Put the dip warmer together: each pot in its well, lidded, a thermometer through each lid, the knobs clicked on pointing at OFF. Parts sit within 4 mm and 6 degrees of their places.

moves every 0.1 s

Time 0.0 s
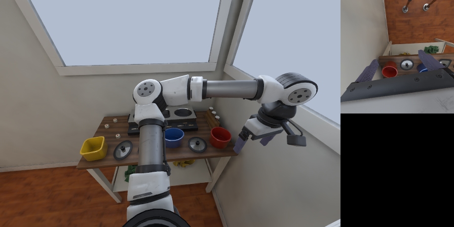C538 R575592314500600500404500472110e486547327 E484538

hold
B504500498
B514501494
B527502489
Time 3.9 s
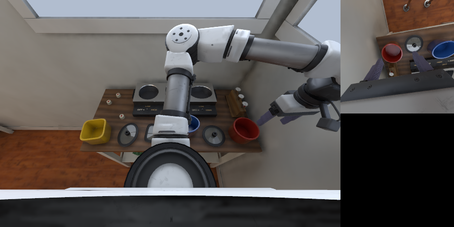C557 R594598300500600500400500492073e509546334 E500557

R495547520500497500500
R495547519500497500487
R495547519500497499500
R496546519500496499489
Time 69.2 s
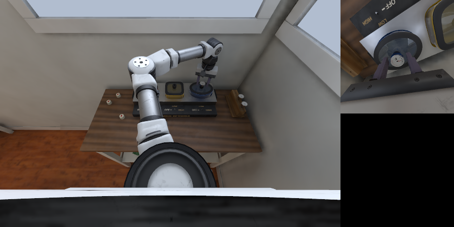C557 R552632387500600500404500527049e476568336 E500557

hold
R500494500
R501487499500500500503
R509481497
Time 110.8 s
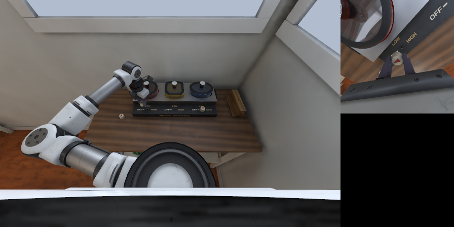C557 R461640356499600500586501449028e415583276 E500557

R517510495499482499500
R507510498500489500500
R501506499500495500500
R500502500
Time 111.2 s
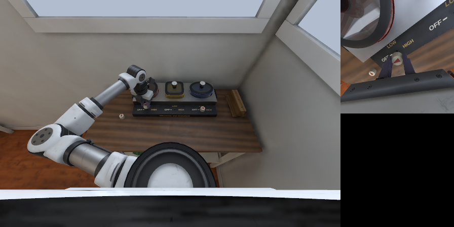C557 R464644354500600500592500462028e416585277 E500557

hold
hold
R500506501
R500512502500499500500
R500515502
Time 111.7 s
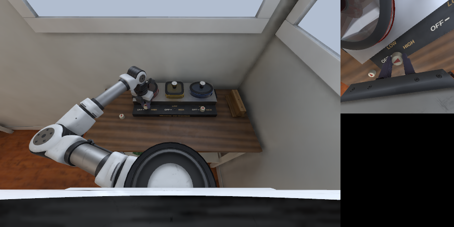C557 R464646355500600499592500462028e416586278 E500557

R500514502
R500512501501500500500
R500510500
R500510500
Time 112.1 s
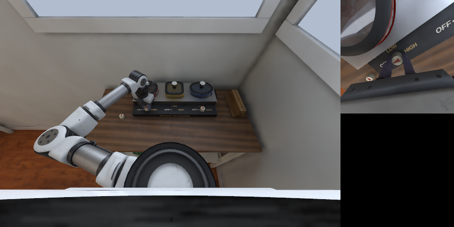C557 R465652355500600500593500462028e416589278 E500557

R499512500
R499512500
R499516500
R499516500
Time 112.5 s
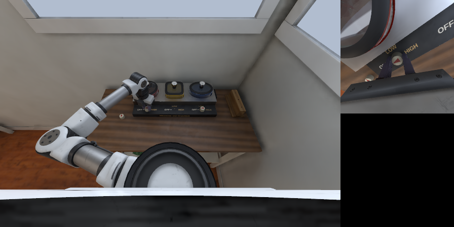C557 R465653356500600501593500462028e416590278 E500557

hold
hold
R499511500
R499507500
R499503500
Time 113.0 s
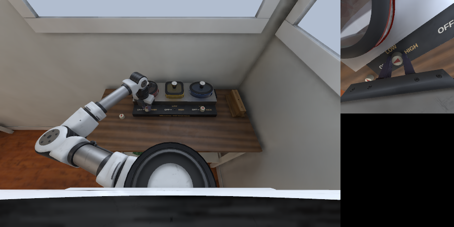C557 R465653356500600501593500462028e416589278 E500557

R499499500e500501499
R499498500e501503500
hold
hold
R500500500500500500500
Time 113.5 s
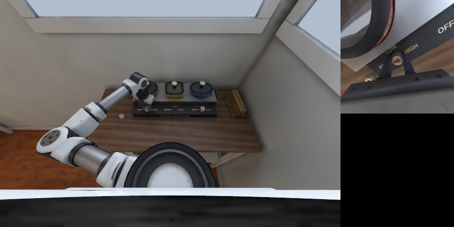C557 R465653355500600500593501462028e417590278 E500557

hold
hold
hold
R500500500500500500515
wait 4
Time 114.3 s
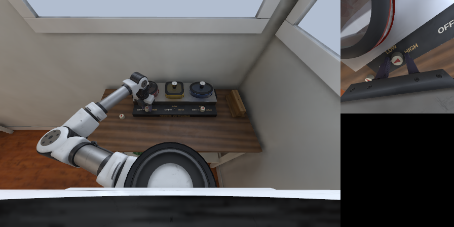C557 R465653355500600500593501462040e417590278 E500557

hold
hold
hold
R500493500
R499485500500501499500
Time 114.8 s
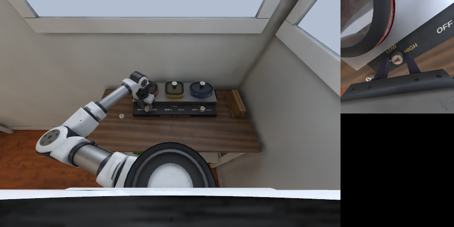C557 R465651355500600500593500462043e417590278 E500557

R499480500500509499500
R499480500500518500500
R498484499500525501500
R496489499500529500503
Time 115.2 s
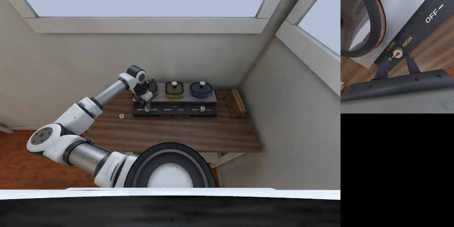C557 R464644355500600500578500438043e416584278 E500557

R492493498500530500500
R487495498500529500500
R482497496500530500500
R478499495500530500500
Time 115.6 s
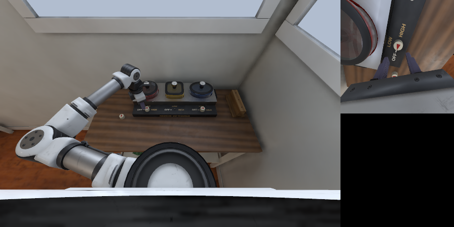C557 R458642354500600500544500410046e414581274 E500557

R472501494500530500500
R469503494500530500500e496501483
R469504494500530500503e497502485
R472504495500530501500
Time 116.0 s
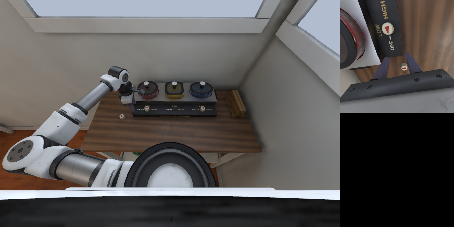C557 R447643352501600500507500400046e413581267 E500557

R473503495500530501500
R473504494500530500500
R472505494500530500500
R471506494500530500500
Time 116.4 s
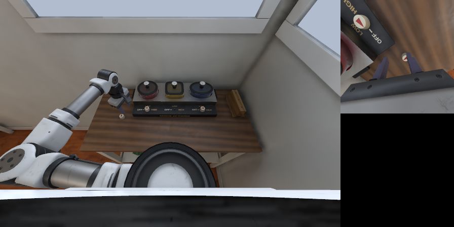C557 R435645349500600500463500407049e412580261 E500557

R474507495500530500500
R478508496500530501503
R482509497500530501500
R486510497500530500504
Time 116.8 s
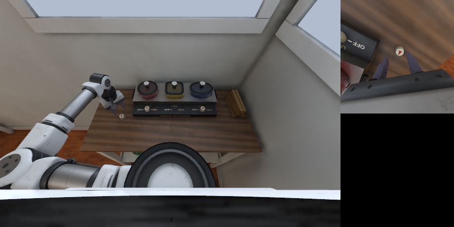C557 R424648347500600500423500436049e411580258 E500557

R490510498500528500500
R494510499501524500500
R497507499500517500500
R499504500500511500500
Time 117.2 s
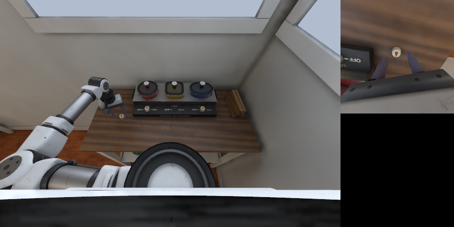C557 R422652347500600500407500463053e411581257 E500557

hold
R501501500
R501501500500500500500
R500500500
hold
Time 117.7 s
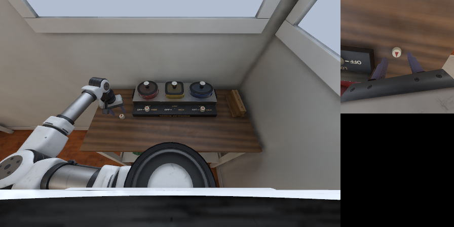C557 R422652347500600500406500466053e411581257 E500557

hold
hold
R500506500
R501512501
R501521501e501513501
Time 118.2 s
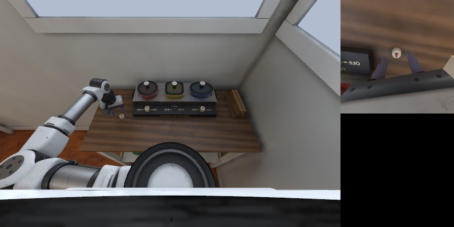C557 R422655347500600500406500466053e411582257 E500557

R501526501e502517502
R501522501
R500514501
R499507500
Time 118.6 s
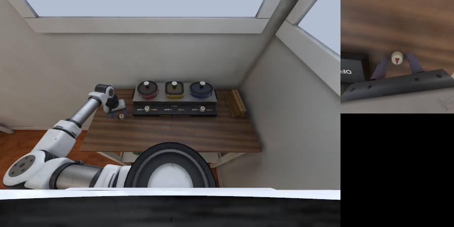C557 R423664347500600500406500466053e412588258 E500557

R500502500
hold
R500500500500500500460
R500500500500500500460
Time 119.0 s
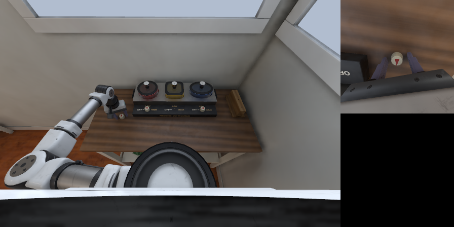C557 R422664347500600500406500466053e412588258 E500557

R500500500500500500460
R500500500500500500460
R500500500500500500464
hold
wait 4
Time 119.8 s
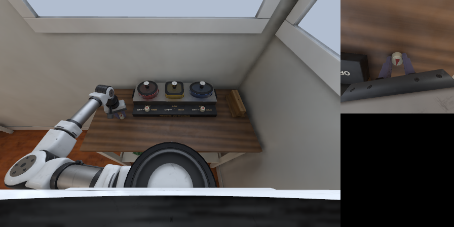C557 R423664347500600500406500466028e412588258 E500557

R500493500500497500500
R501485500500493500500
R506472500500486500500
R512464501500479500500
